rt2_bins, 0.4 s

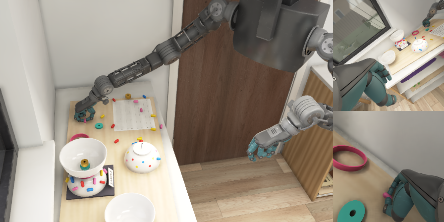R 576 -624 8, 2 -2 -100, 80 -60 2, 0, tips 17 34 107, 19 56 108, 7 44 65, -10 41 57. L 518 242 313, 0 0 -100, -77 64 0, 40, tips 15 -19 125, 23 -74 125, 6 -74 125, -10 -40 66. Base. Camera 1408 492 1183, -62 -46 -63, -62 78 4

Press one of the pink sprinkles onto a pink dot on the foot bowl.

0 128 128 132 128 128 126 254 128 128 128 128 128 128 128 129 126 128 130 127 128 128 128 128 128 128 149 128 128 128 128 128 128 128 128 128 128 128 128 128 128 128
